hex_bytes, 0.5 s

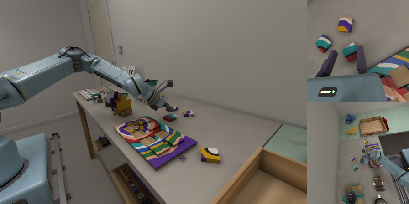R 66 234 588, 74 64 20, 25 0 -97, 53. Camera 302, -2 32 95, 100 6 0

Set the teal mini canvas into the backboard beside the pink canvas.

9654EB9ABB6F7F351C430
